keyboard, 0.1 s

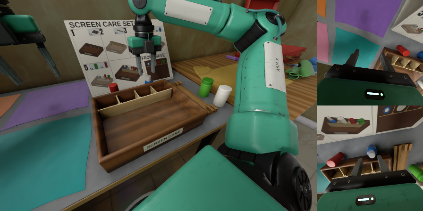R -49 174 429, 0 100 0, 88 0 47, 46. L -316 120 262, 0 100 -1, 80 1 61, 66. Base. Head -36 40. Camera 279, 0 65 76, 100 0 0

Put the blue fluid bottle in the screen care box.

R> f1 w1
